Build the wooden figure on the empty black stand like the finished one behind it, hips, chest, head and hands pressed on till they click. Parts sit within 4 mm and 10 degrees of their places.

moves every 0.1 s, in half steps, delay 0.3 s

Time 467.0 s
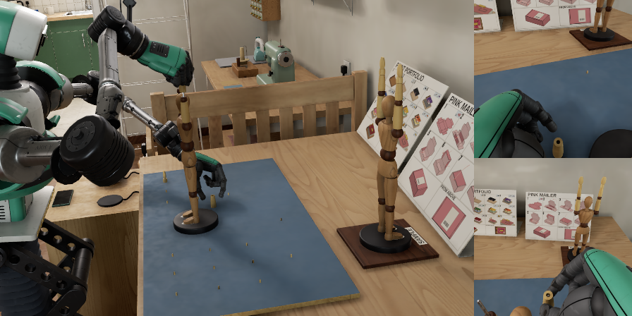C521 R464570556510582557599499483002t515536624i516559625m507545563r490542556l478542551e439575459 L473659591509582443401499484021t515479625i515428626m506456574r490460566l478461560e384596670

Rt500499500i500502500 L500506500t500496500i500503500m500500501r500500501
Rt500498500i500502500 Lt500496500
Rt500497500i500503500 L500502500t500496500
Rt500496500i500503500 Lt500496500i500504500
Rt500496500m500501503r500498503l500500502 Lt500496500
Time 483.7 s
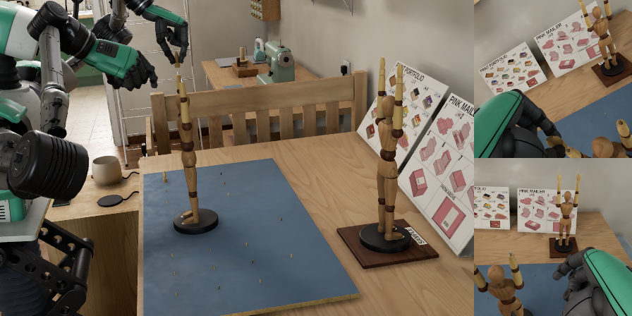C521 R442563533510582557599500483047t515504624i515589625m506544574r490541566l479539559e425573441 L461560577507599490403504476000t515463624i516445625m506455563r490457556l478458551e406551648

L500514500
L501514498t503483494
L502516496
L504520497
L504518497
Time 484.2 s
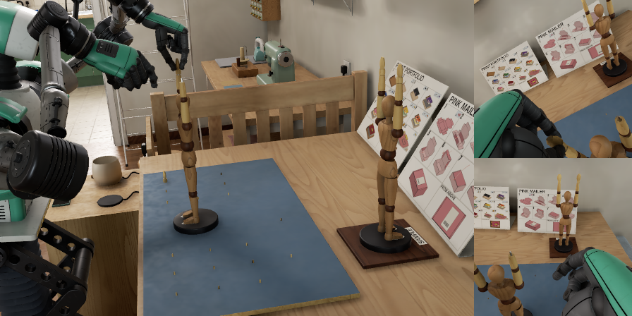C521 R442563533510582557599500483047t515504624i515589625m506544574r490541566l479539559e425573441 L461564577507599490403505476000t515463624i516445625m506455563r490457556l478458551e406553649

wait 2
L504516497
L503510499
L502504501
Le495494502
hold
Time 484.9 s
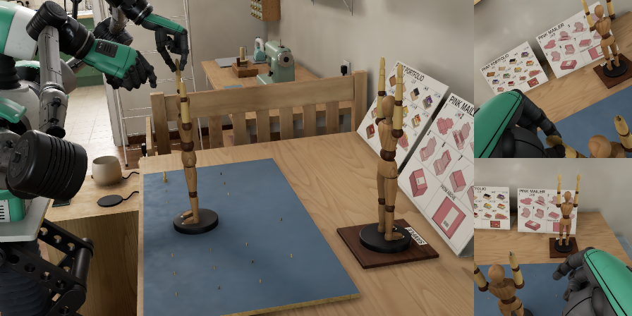C521 R442563534510582557599500483047t515504624i515589625m506544574r490541566l479539559e425573441 L461564577508599489403505475000t515462624i516445625m506455563r490457556l478458551e406553649

hold
L501504498
hold
Lt503487495i502513495
Lt503490497i501510497
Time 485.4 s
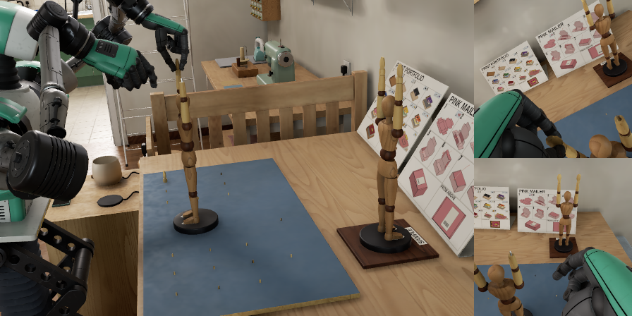C521 R442563533510582557599500483047t515504624i515589625m506544574r490541566l479539559e425573441 L461564577507599490403505475000t515463624i516445625m506455562r490457556l478458551e405552649

L500502500t503492498i501508498
L502498501t503493498i501506498
L503494499t503494498i501505498m500500501r500500501
L503492499t502495498i501504498m500501502r500501502l501501501
L500492500t502495499m500501503l501501502
Li500503499m500501503r500501502
Lt501495499r500501502l500500502
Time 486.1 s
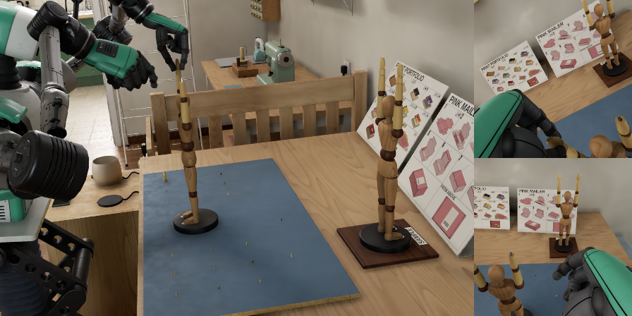C521 R442563533510582557599500483047t515504624i515589625m506544574r490541566l479539559e425573441 L461564577507599490403504476000t515465624i516445625m506455563r490457557l478458551e405552649

Li500502500m500500502
Lm500500502r500500502l500501502
Lt500496499r500500501l500501501
Lt500499500i500501500m500500499r500500499l500500499
Lt500501500i500500499r500500499l500499499
Lt500501500i500499500
Lt501502500i500497500
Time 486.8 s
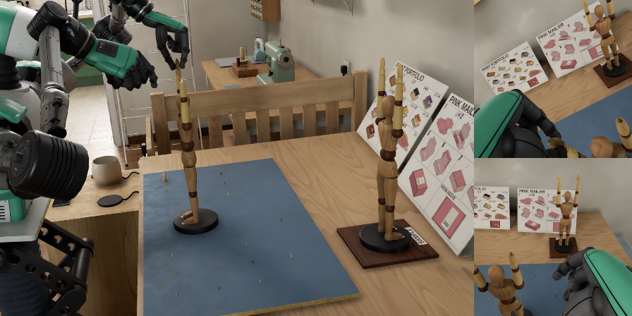C521 R442563533510582557599500483047t515504624i515589625m506544574r490541566l479539559e425573441 L461563577507599490403504476001t516466625i516444626m507456567r490459559l478460554e405552649

Lt500502500
Lt500504500i499494500m500500501r500500501l500500501
Lm500500502r500500502l501502503
Lt499502500r500500503l501501504
Lm500500502r500500503
Lm500500502r499500503l500501502
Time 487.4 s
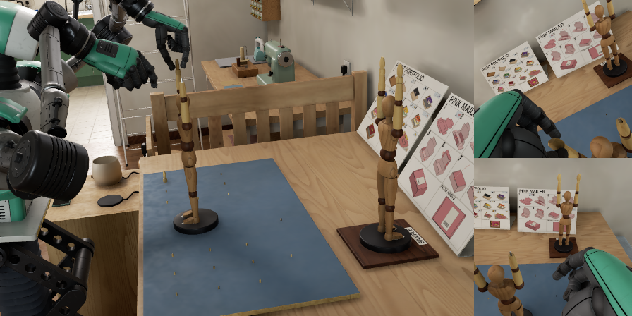C521 R442563533510582557599500483047t515504624i515589625m506544574r490541566l479539559e425573441 L461563577507599490403504475006t516469625i516440626m507456567r490459560l478459554e405552649

Lm500500502l500500502
L499498502m500500502r500500502
L497496510m500500502l500500501
L493492521i500499500m500500502
L489490537t500503500i500496500m500500502r500501501
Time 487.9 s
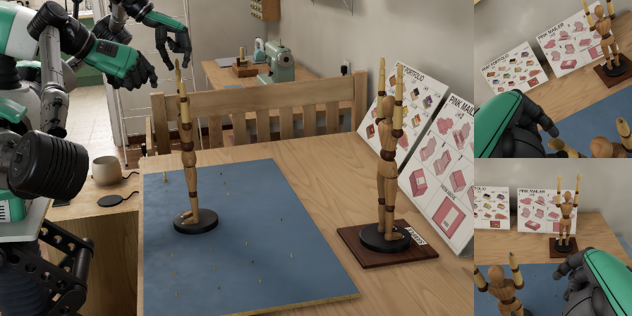C521 R442563533510582557599500483047t515504624i515589625m506544574r490541566l479539559e425573441 L461563577507599490403504476009t515471625i515437626m507456570r490459564l478461559e405552649

L486492552499500502500m499500502
L485514562m499500502r500501501
L483538566499502502500
L481566569m500500501
L480582568499504502500
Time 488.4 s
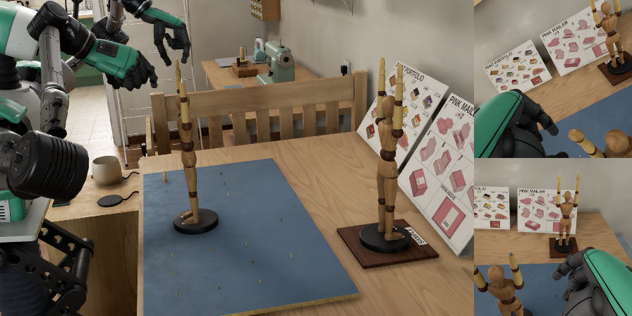C521 R442563533510582557599500483047t515504624i515589625m506544574r490541566l479539559e425573441 L459562587506599489403504476014t515473625i515433626m506456573r490460566l478461559e400555656

L478592568e425556556
L477594565e418550549
L478594563502502501500
L477594560501504503500
L475598559
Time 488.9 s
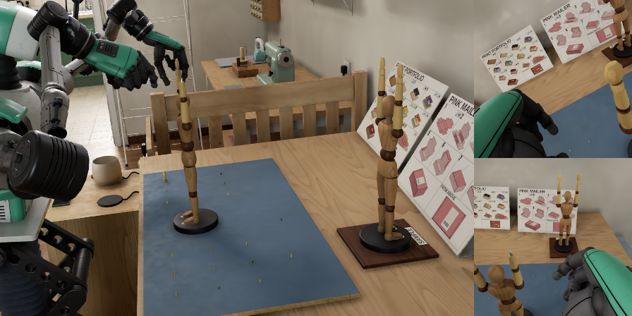C521 R442563534510582557599500483047t515504624i515589625m506544574r490541566l479539559e425573441 L454583604505599488403503478014t515473625i515433626m506456574r490460566l478461559e383569670

L474596558
L472594558500502500500
L471594559
L467594557
L466596556499500502500
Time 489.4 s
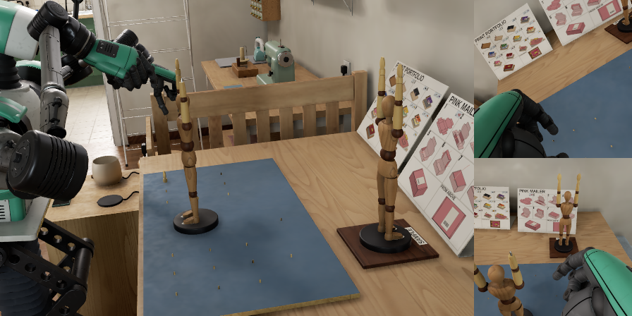C521 R442563534510582557599500483047t515504624i515589625m506544574r490541566l479539559e425573441 L448607619504599488402501480014t515473625i515433626m506456574r490460566l478461559e360579676

L464594556499502502500
L462594555e423504482
L460596551
L461596545500502500500
L462590539501504503500
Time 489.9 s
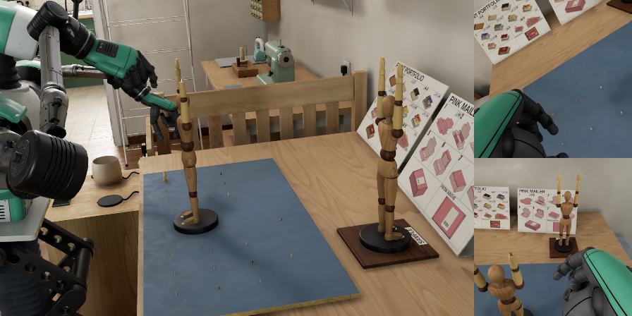C521 R442563533510582557599500483047t515504624i515589625m506544574r490541566l479539559e425573441 L439631633503599487402500482014t515473625i515433626m506456574r490460566l478461559e337580674

L468576531
L478556520
L485536510500500500500
L493516505
hold
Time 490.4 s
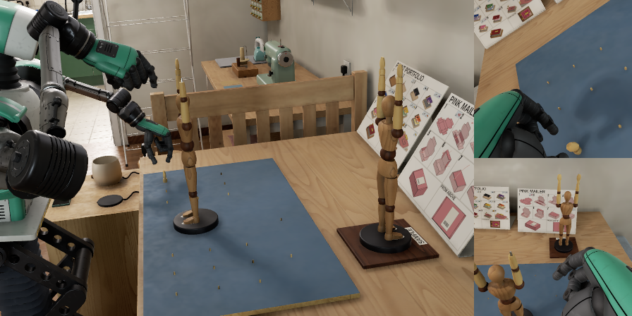C521 R442563533510582557599500483047t515504624i515589625m506544574r490541566l479539559e425573441 L431651642502599487401500483014t515473625i515433626m506456574r490460566l478461559e328579671

hold
hold
L508504493
L514512487
L516526486
L515536488500498500500t500495500i500504500
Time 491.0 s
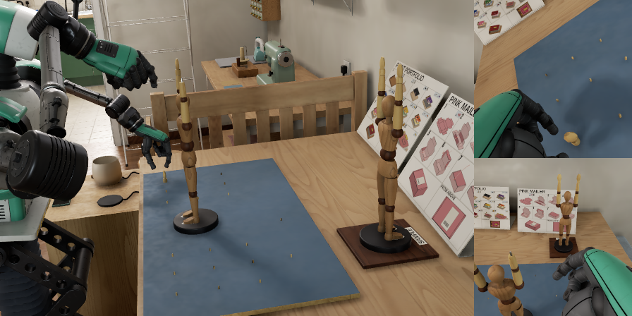C521 R442563533510582557599500483047t515504624i515589625m506544574r490541566l479539559e425573441 L430654642502599487401500483014t515473625i515433626m506456574r490460566l478461559e328579671

L509534491t500494499i500505499
L502526496t501489497i501511497m500500498r500500498l501500499
Lt500499500i500502500m500501500r500500501l501500500
L500504500m500500501r500500501
Lt499503501i499497501r500500501
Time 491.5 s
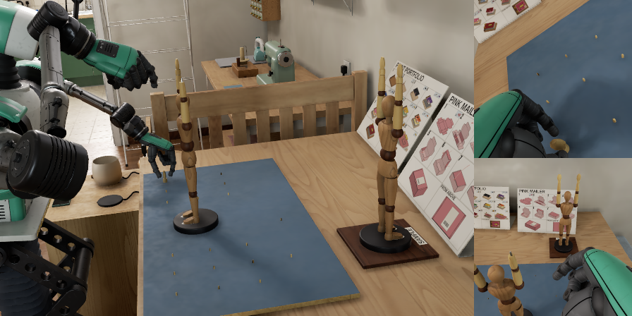C521 R442563534510582557599500483047t515504624i515589625m506544574r490541566l479539559e425573441 L433661639502599487402500483005t515468624i516438625m506456574r490460566l478461559e335581673

Lt501492498i501507498m500500499r500500499l500500499
Lt500497500i500503500m500501500r499500500l500500501
Lt500496500i500503500m500501500r499500500
Lt500501500i500499500m500500501l500500501
Lt500491497i501508497m500499498r500500498l500500498
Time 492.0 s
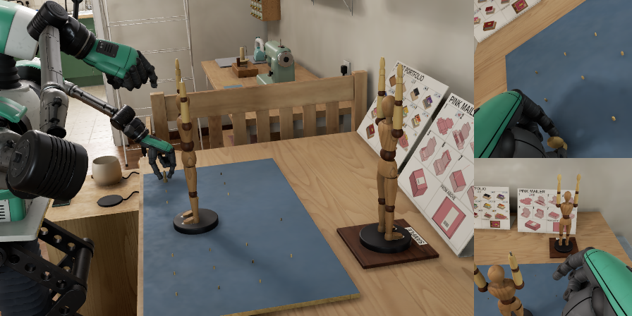C521 R442563533510582557599500483047t515504624i515589625m506544574r490541566l479539559e425573441 L433662639502599487402500483000t516464624i516442625m506457574r490460566l479461559e335581673

Lt501484495i502515495m500500497r501500497
Lt502482494i503516494l501500497
Lt502484494m500500497r500500497l501499497
Lt502484494i503516494m500500497r500500497
Lm500500497l501499498
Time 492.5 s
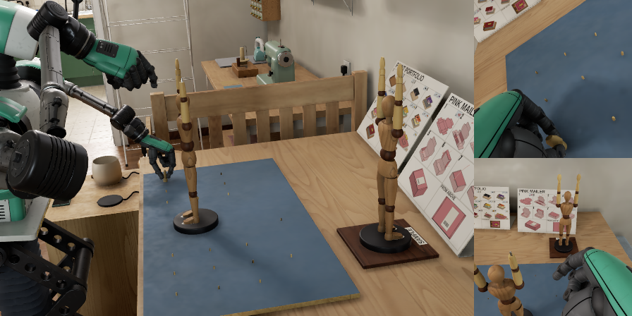C521 R442563533510582557599500483047t515504624i515589625m506544574r490541566l479539559e425573441 L433662639502599487402500483000t515462624i516443625m506457572r490460564l479461558e335581673

Lm500500497r500500497l500500498
L500498500
L500488500m500500497r500499497l500500498
L501476498
L503456495m500500497r500499498l500499498
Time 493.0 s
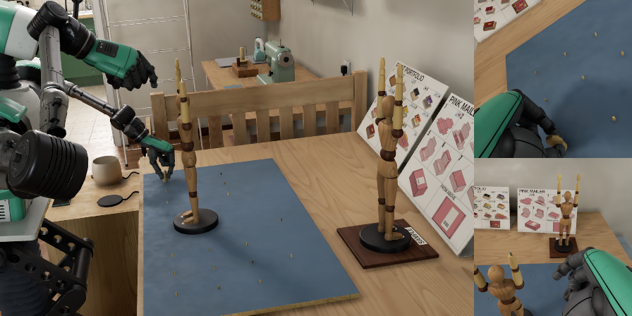C521 R442563533510582557599500483047t515504624i515589625m506544574r490541566l479539559e425573441 L433662639502599487402500483000t515462624i517444625m506457567r490460560l479460554e335581673

L509438487500498500500
L521420473
L533410459t503484494m500499498r499499499l500499499
L542408450
L547410446
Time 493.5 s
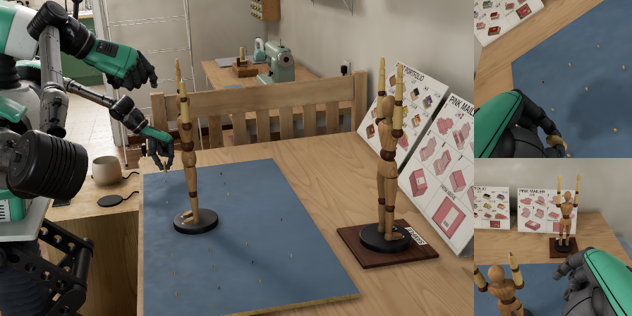C521 R442563533510582557599500483047t515504624i515589625m506544574r490541566l479539559e425573441 L435649637502599487402500482000t515462624i517444625m506457564r490459557l478459552e334580673

L549412442m500499500r500498499
L551414441
L552416439
L554416440
L554416440e608476489
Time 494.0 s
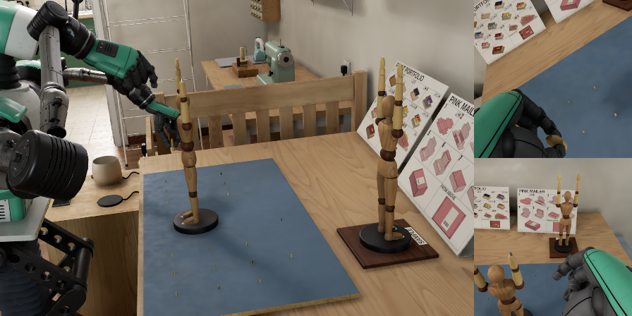C521 R442563534510582557599500483047t515504624i515589625m506544574r490541566l479539559e425573441 L446627623502599487402500482000t515462624i517444625m506455563r490457556l478458551e352582676

L553416442e602470482
L553416442502498501500
L553416442
L551414441
L550414440
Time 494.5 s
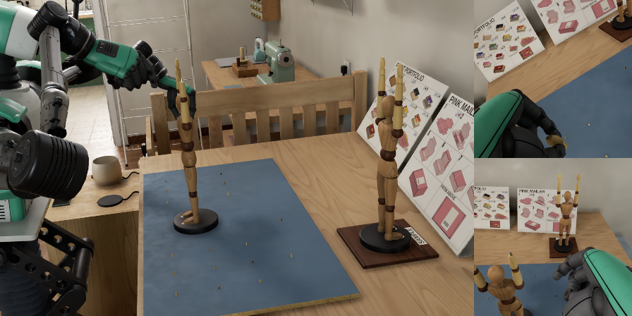C521 R442563534510582557599500483047t515504624i515589625m506544574r490541566l479539559e425573441 L460606609501599488402499481000t515462624i517444625m506455563r490457556l478458551e379576673

L545414440e575452447
Re496496495 L542414438e567448442
L535412435499498497500e560446437
Re506506506 L524416429e555452434
L509414423e546444429
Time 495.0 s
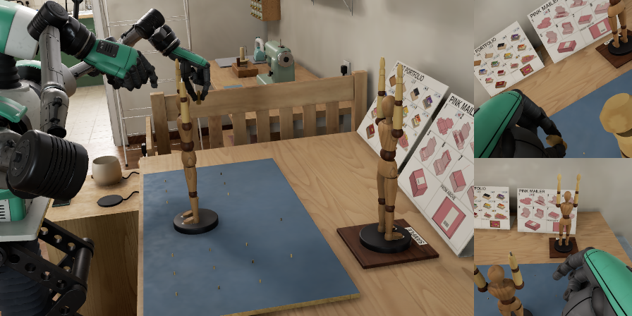C521 R442563534510582557599500483047t515504624i515589625m506544574r490541566l479539559e425572441 L472584594501599489402499481000t515462624i517444625m506455563r490457556l478458551e400565660

L492426417500498500500e539450430
L476438408e529450432
L466450405
L463464412t504484494
L465474425
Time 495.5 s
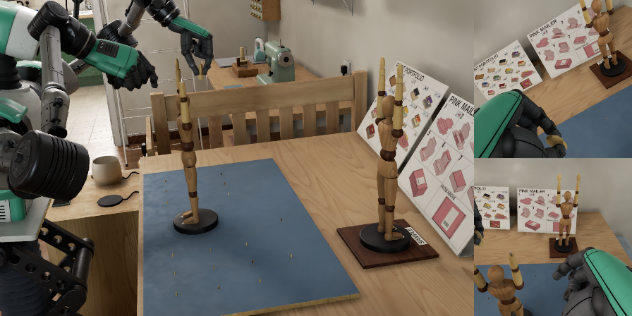C521 R442563533510582557599500483047t515504624i515589625m506544574r490541566l479539559e425573441 L473565574501599489402499479000t515462624i517444625m506455563r490457556l478458551e411553643

L474484446500502500500
L484490467
L492496485
hold
hold
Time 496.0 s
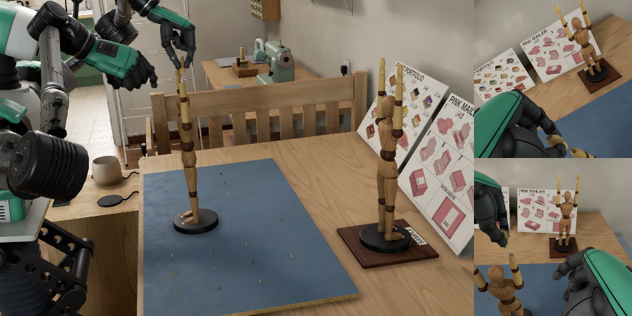C521 R442563533510582557599500483047t515504624i515589625m506544574r490541566l479539559e425573441 L466559557502599489402500480000t516462624i517444625m506455563r490457556l478458551e414546631

hold
L497506501504496493500
L496514500505492487500
L496516500504494488500
L500516500
L500516500
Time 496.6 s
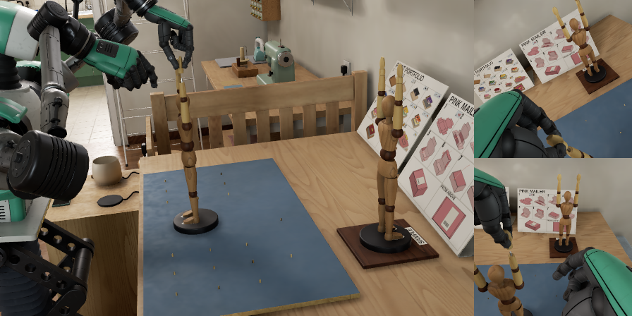C521 R442563533510582557599500483047t515504624i515589625m506544574r490541566l479539559e425573441 L465560556505599491402503478000t516462624i517444625m506455563r490457556l478458551e414546631

L502516501
L500516500
L499516502
L501516503502500501500
L503520504
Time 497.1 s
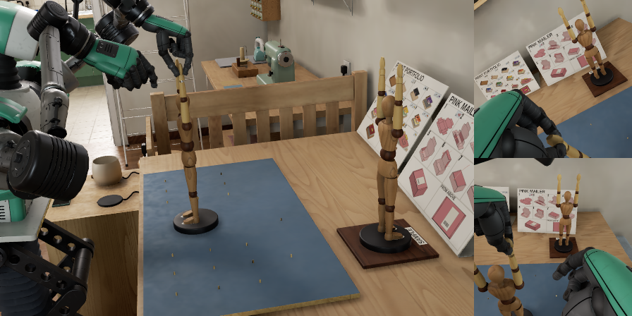C521 R442563533510582557599500483047t515504624i515589625m506544574r490541566l479539559e425573441 L465564556509599492403506476000t517462624i517444625m506455563r490457556l478458551e414547632

hold
hold
Lt500485494
hold
L502510501
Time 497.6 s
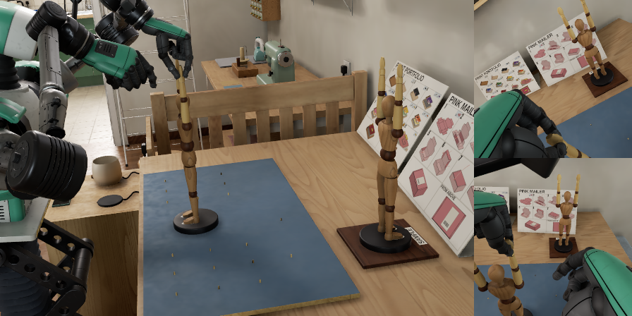C521 R442563533510582557599500483047t515504624i515589625m506544574r490541566l479539559e425573441 L465564556510599492403507477000t517461623i517444625m506455563r490457556l478458551e414548633

L502504501
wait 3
Lt500486495i501513494
L502504501t500490497i501510496e496496503
L502500501t500493498i501507497
L503496504t500494498i501506498
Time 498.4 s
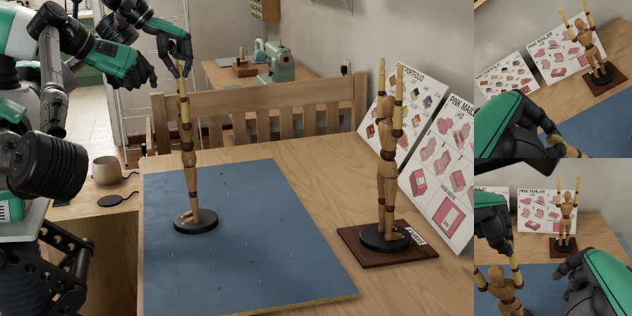C521 R442563533510582557599500483047t515504624i515589625m506544574r490541566l479539559e425573441 L465564556509599492403507476000t517462623i517444625m506455563r490457556l478458551e414547632

L503494504t500495499i500504499
L502494501t500496499i500503499m500501501r500501501l501500501
L500494500t500496499m500501502r500501502l501501502
Lt500496499i500502499m500501503
Lr500501502l500501502
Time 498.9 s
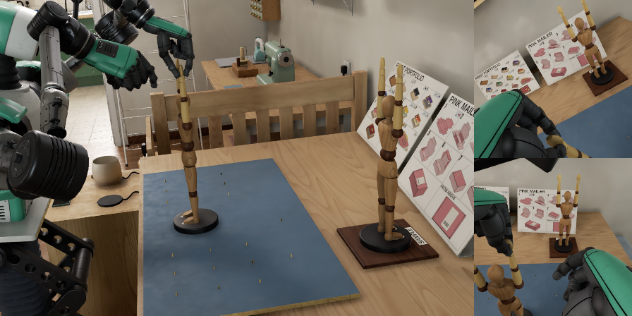C521 R442563533510582557599500483047t515504624i515589625m506544574r490541566l479539559e425573441 L465564556508599492403506477000t516463624i516443625m506455563r490457556l478458551e414547632

Lt500496499i500501500m500500502r500501502
Lm500500502l500500502
Lt500498500i500501500m500500501l501500500
Lt500500499i500501500m500500499r500499499l500500499
Lt500501500i500499500
Lt500502500i500498500
Lt500502500i500497499
Lt500503500i499496500
Li499498500
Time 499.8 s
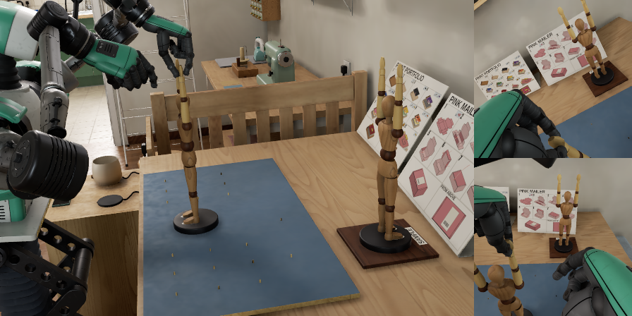C521 R442563533510582557599500483047t515504624i515589625m506544574r490541566l479539559e425573441 L465563556508599492403506476002t516466624i516442625m507456566r490458559l478459553e414546632

Lt500503500i500498501m500501503r500501503l501501502
L497498505i500499500m500501505r500502504l501502503
L497496514499500502500i500499500m500500504r500500504l501502503
L493492526t499500500i499499500m500499504r500499503l501501503
L490488540499500502500m499499503r500500502l500500502
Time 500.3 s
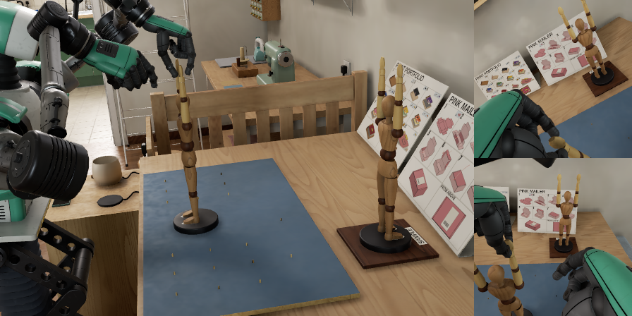C521 R442563533510582557599500483047t515504624i515589625m506544574r490541566l479539559e425573441 L465563556508599492403506476007t516469625i516438625m507457567r490458560l478460554e414546632

L479486543498500504500t499505500i499494500m500501503r500500502l500500502
L465488536498502504500t500511500i500489500m500500502
L444494525496504503500t500516500i500484500m500500502r500500502l500500502e466490539
L422500515495506502500t500518500i500482500r500501501e453484545
L407512519495506502500t500517500i500484500e452494552
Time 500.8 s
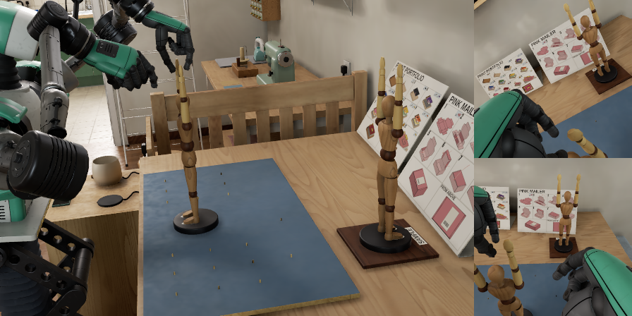C521 R442563533510582557599500483047t515504624i515589625m506544574r490541566l479539559e425573441 L462561564507599491403504476011t515472625i515435625m506457573r490459564l479462558e410548639

L403526526495504502500r500501501e458512555
L411542528495500502500
L423560522495496504500i500498500
L436568509495496504500
L452566493498496504500
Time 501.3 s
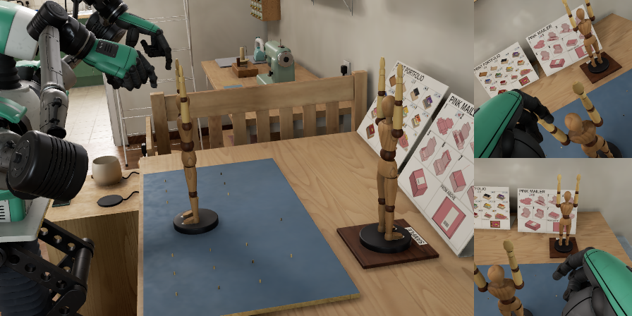C521 R442563533510582557599500483047t515504624i515589625m506544574r490541566l479539559e425573441 L442564570506599486402503480046t515495625i515412625m506456574r490460566l479462559e400548652

L467554485498496504500
L479538484
L489520490
hold
hold
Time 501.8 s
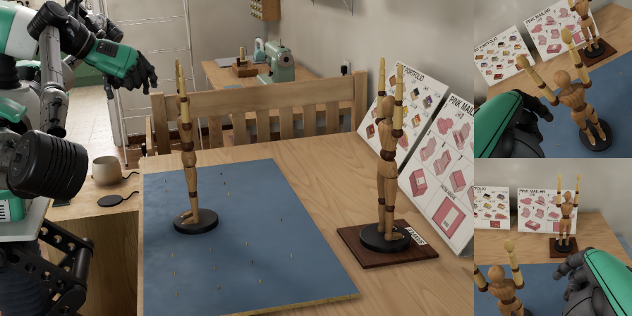C521 R442563533510582557599500483047t515504624i515589625m506544574r490541566l479539559e425573441 L429579570504599484403500476047t515496625i515411625m506456574r490460566l479461560e398552656

hold
hold
hold
hold
hold
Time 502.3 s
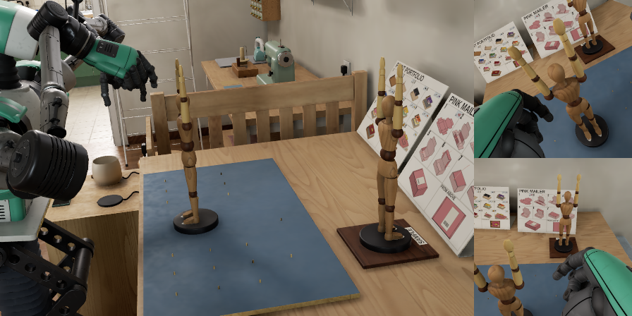C521 R442563533510582557599500483047t515504624i515589625m506544574r490541566l479539559e425573441 L428581569504599484403500476047t515496625i515411625m506456574r490460566l479461560e399552655

hold
hold
hold
hold
hold
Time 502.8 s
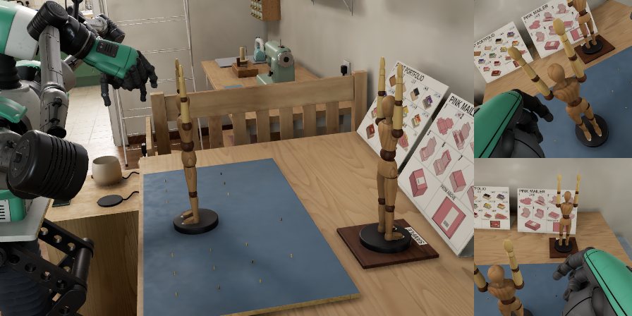C521 R442563533510582557599500483047t515504624i515589625m506544574r490541566l479539559e425573441 L428581569504599484403500476047t515496625i515411625m506456574r490460566l479461560e399552655

done
